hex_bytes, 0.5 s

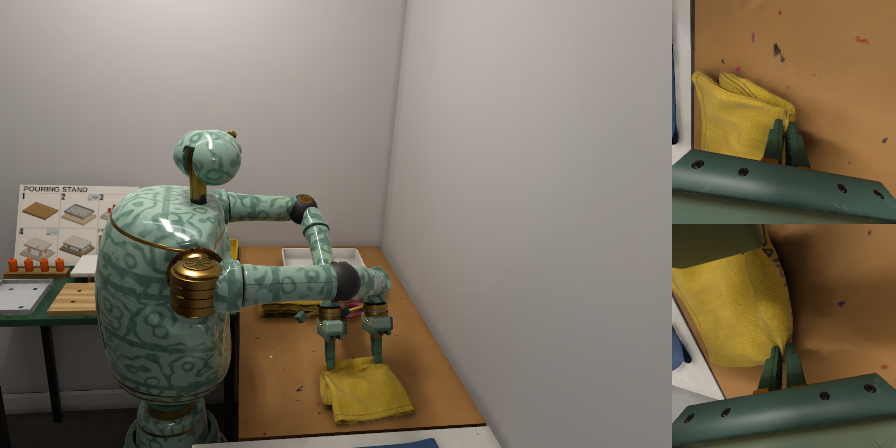R 169 840 1254, 9 94 -33, -24 35 91, 7. L 41 840 1217, 8 93 -35, -23 36 91, 6. Base. Camera 878, 2 34 94, 100 -7 0

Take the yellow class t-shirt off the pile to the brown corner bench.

80984788A801807801E3780584C881800800800DA6800800800
